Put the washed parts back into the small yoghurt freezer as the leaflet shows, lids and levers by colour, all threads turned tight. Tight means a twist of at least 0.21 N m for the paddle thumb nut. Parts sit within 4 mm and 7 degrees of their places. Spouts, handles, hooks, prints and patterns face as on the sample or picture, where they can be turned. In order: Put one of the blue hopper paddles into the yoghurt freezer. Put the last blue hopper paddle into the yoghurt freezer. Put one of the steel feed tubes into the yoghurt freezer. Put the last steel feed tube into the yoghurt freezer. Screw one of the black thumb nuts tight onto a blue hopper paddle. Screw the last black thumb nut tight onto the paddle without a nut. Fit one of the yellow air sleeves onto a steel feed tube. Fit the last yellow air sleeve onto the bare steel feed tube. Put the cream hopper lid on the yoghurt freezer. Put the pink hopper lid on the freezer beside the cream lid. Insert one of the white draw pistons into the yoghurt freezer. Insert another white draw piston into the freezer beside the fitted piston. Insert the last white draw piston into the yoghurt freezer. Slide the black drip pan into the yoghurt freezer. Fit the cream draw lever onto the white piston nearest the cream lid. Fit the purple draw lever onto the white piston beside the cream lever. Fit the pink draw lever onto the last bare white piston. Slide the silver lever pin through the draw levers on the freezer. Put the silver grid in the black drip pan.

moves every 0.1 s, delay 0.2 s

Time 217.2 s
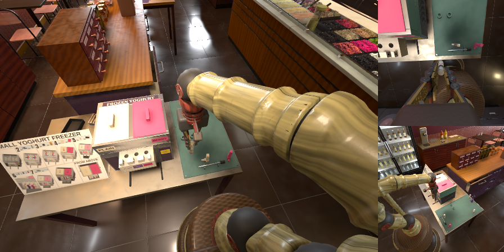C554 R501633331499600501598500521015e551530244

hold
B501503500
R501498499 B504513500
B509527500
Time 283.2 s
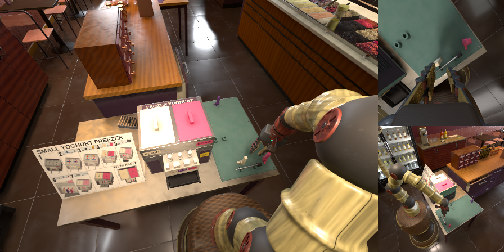C554 R581680344490599504593511464030e552540275

R491514501499482495500
R492513501500482496500
R494512500500484496500
R496513499500488497500
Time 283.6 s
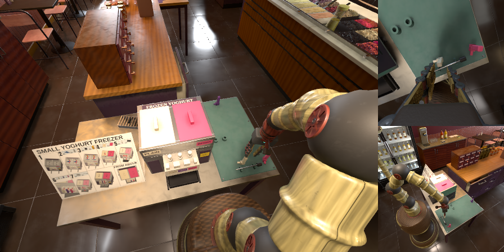C554 R577686345496600501599504488030e552541279

R498514499501493498500
R500510499
hold
hold
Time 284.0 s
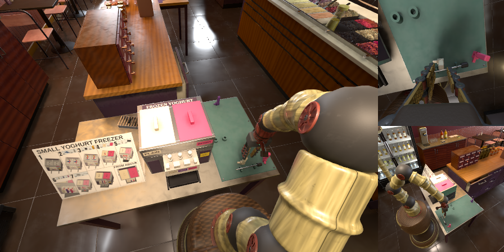C554 R576692345500600501600500503030e552543282

hold
hold
R500507499
R499516499
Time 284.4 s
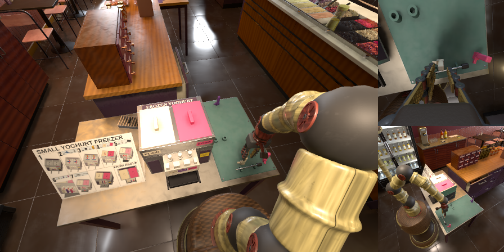C554 R576693345500600501600500503030e552543282

R499522499
R500519499
R500511499
R500503499
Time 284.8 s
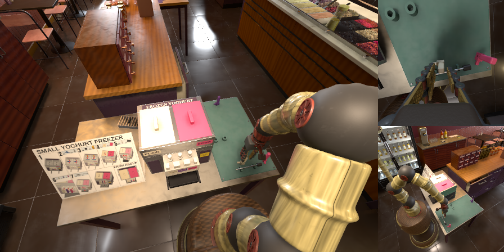C554 R575700345500600501600500503030e554546287

hold
hold
hold
R500499499500500500470
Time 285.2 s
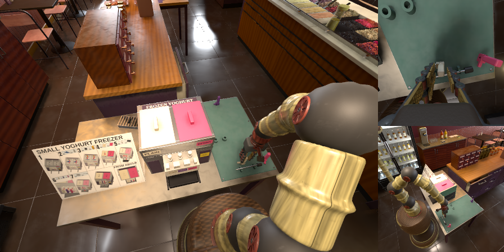C554 R575702345500600501600500503030e554547288

hold
hold
hold
hold
hold
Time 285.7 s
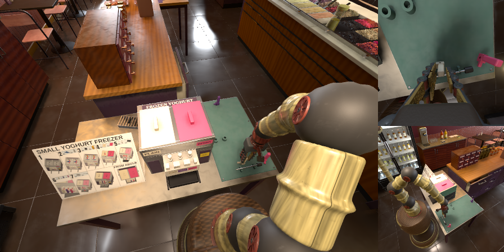C554 R576702345500600501600500503018e554547288

hold
hold
hold
hold
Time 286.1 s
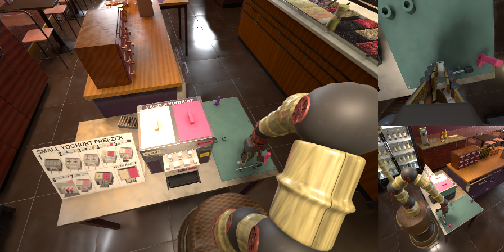C554 R576702345500600501600500503016e554547288

R498485498500502500500
R494472496500505500500
R482460491500510500500
R470458485500515500500
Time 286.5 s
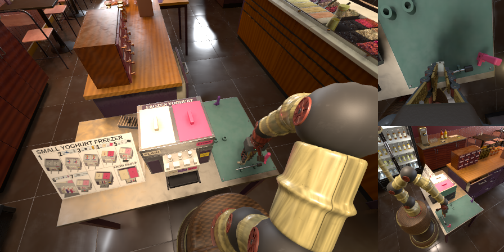C555 R574697344500600501600500500016e552545283

R462457482500518500500
R460458480499518501500
R459459480499518502500
R459460481499519502500
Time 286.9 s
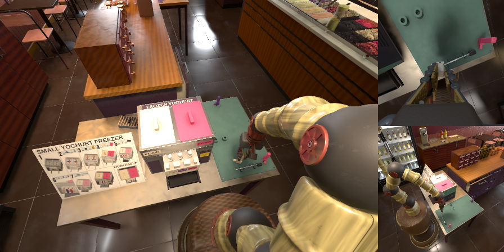C554 R561680338501600502597499477016e544538265

R458461481499519501500
R458461481499519501500
R458460482500519501500
R459459483500519502500
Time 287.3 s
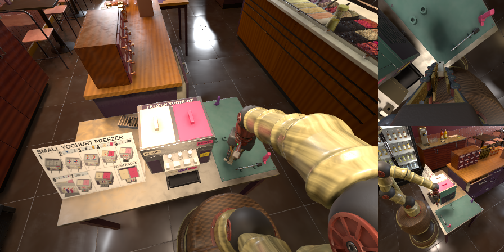C554 R544665330501600501588500453016e543535245

R458459484499519502500
R458460485499519502500
R456463483499520501500
R454467481500520501500
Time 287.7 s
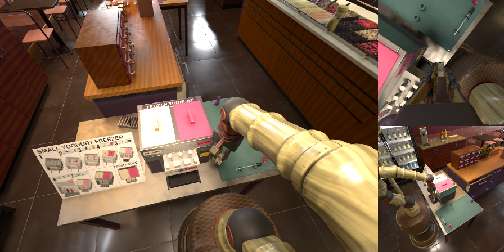C554 R527649324501600502573501432016e549536231

R451476478500520502500
R448486476499519502500
R445499477499519502500
R445508480499519502500
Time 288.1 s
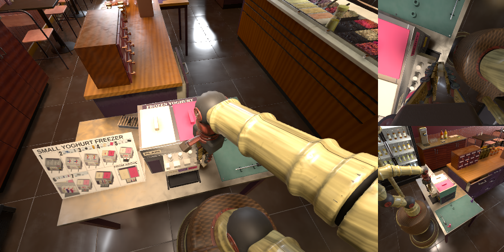C554 R508639315501600502552501415016e560536231

R447516485499519502500
R451519490499518502500
R465518500500513502500
R481515508500508502500
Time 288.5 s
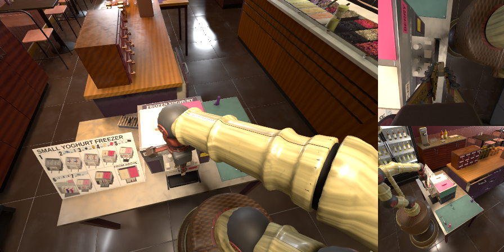C554 R487645309501600501529501404016e557534245

R494507509500504502500
hold
hold
R501499499
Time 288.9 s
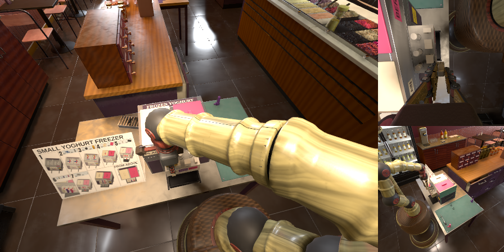C554 R482649311499600500521500402016e553533249

hold
hold
hold
hold
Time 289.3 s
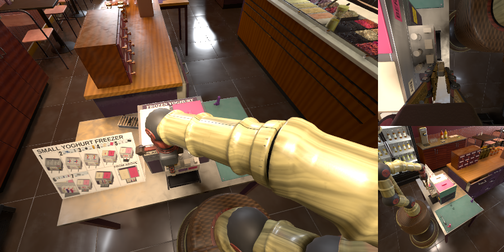C554 R482649311499600501521501402016e552533249

R502498499
hold
hold
hold
R500499501
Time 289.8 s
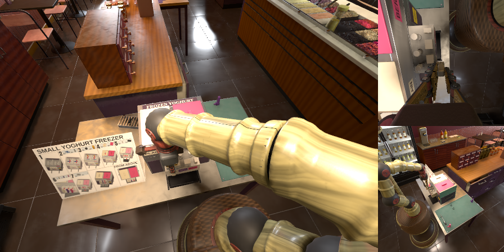C554 R482649311499600501521501402016e553533249

R499500502500501500500
R499500503500502500500
R500499503
R501499502
R501499501
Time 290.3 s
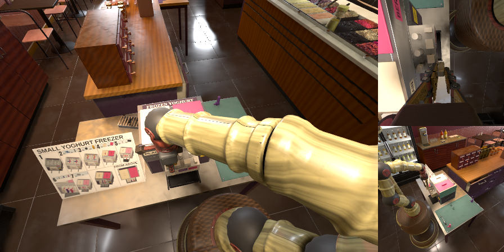C554 R481650312499600500520501402016e551533250

hold
R502498501
R502498501
R501499502
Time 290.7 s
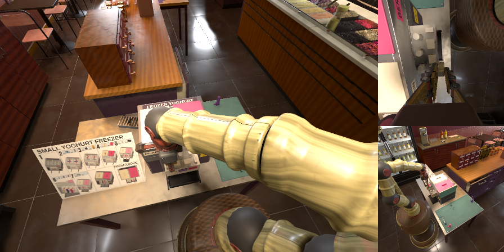C554 R481650313499600501520501402016e551533251

R500499503
R499499504
R500499504
R500499505
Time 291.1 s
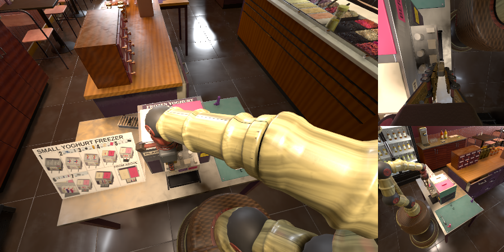C554 R481650314499600500520501402016e550533252

R500499505
R500499505
R500500504
R500499504
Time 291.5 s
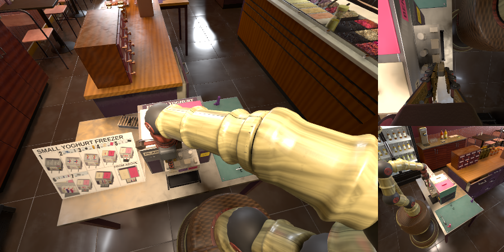C554 R480650316499600500520501402016e548533253

R500499503
R501500502
R501500501
hold
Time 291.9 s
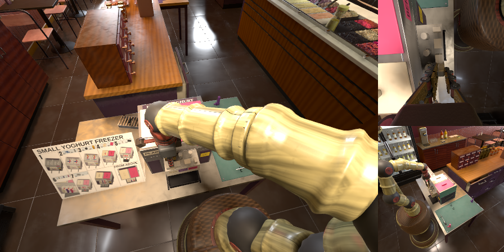C554 R480650318499600500520501402016e547533254

R501500500
hold
hold
R501498499
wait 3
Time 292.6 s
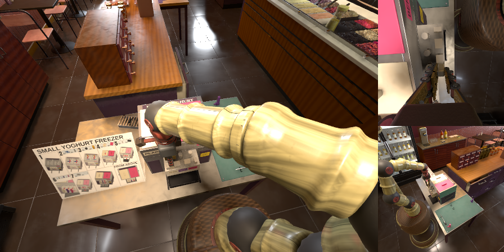C554 R480650319499600501520501402016e547533254

R501499499500500500510
hold
hold
hold
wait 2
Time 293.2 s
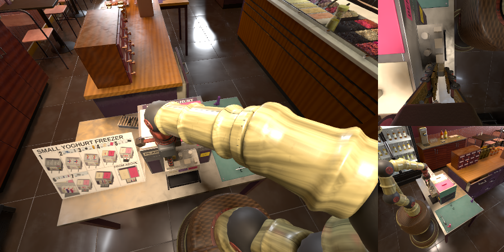C554 R480651319500600500520501402018e547533254

R502498499
hold
hold
hold
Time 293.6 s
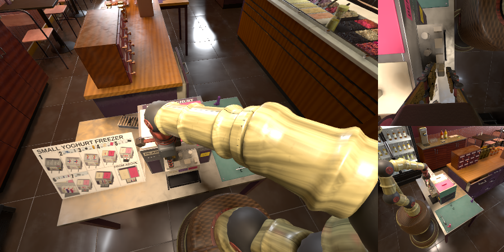C554 R480651318500600500520501402026e547533254

R501486500500500500504
R503474502500499500500
R510467514500493501500
R520470527500487500500
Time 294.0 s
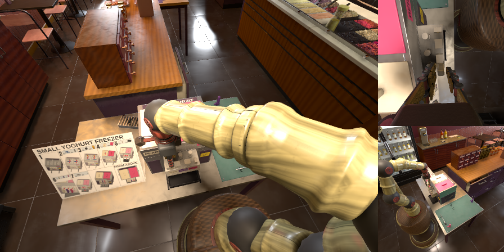C554 R480646319500600500520501402026e549532252

R528475539500483500500
R531481545500482500500
R533486547500481499500
R534488548501481499500
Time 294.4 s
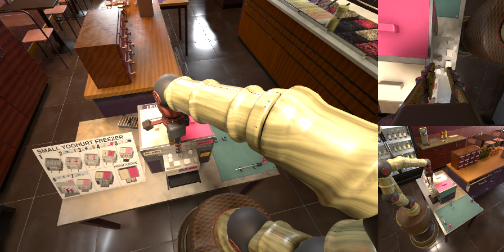C554 R489636333498600500540501408030e547531252

R534490548501481499500
R534491549501481499500
R534494549501482499500
R534497549501482499500
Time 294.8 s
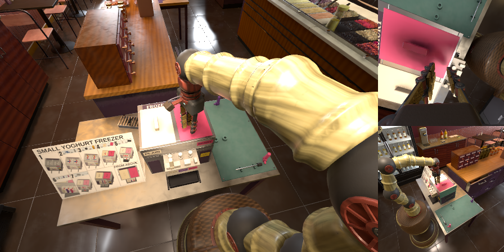C554 R502632352498600500562501422030e542531261

R534502549501483499500
R533505550501483499500
R532510550501484499500
R531513549501484500500
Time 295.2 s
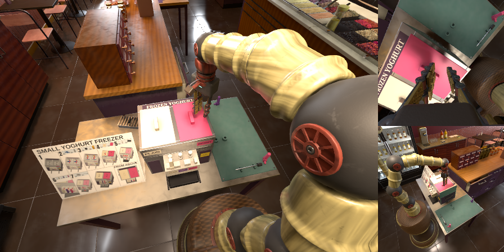C554 R515632372499600500579501439030e539532275

R530518548501485500500
R529520547501486500500
R527525546501487499500
R524528546501487499500
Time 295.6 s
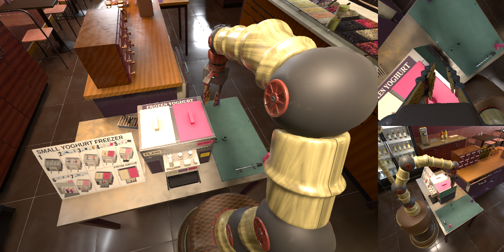C555 R527639392498600499590501457030e539536293

R519532546501486499500
R516534546502486500500
R515535545502486500500
R515535545501486500500
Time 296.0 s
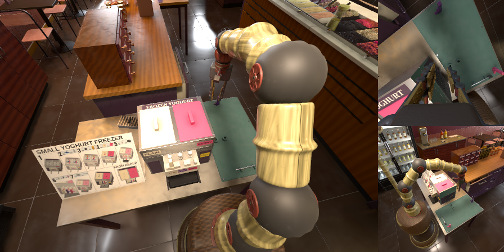C555 R535651410499600500597501474030e540545312

R516534545501485499500
R516535546501485499500
R516534546502486500500
R516534545501486500500
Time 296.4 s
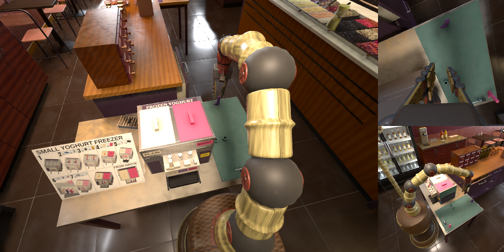C555 R541665428499600499600501494030e542559330

R516534544501486500500
R515535544501486500500
R515536543502486500500
R514535539502487500500
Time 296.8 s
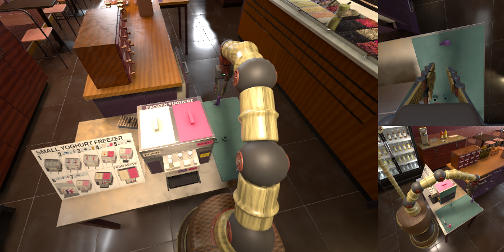C555 R547678446499600499599501513030e545577346

R509531527502491500500
R504526514501495500500
R500515503
R499505499501499499500
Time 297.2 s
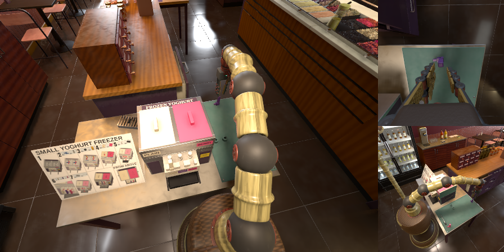C555 R551691458499600500596501527030e548594356

hold
hold
hold
hold
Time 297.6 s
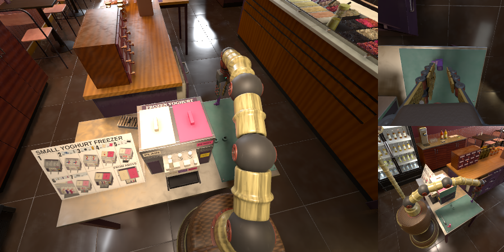C555 R552693459500600500596500527030e548595357

hold
R498498498
hold
hold
R499498498
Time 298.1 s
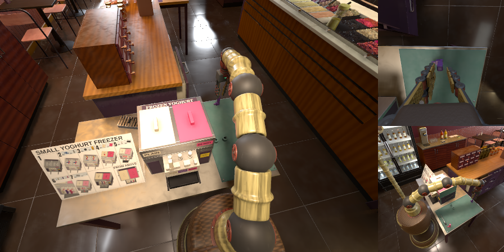C555 R551693458500600500596500527030e547595357

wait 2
R499507498501498500500
R499516498501497500500
R499522498
R499518500500499500500
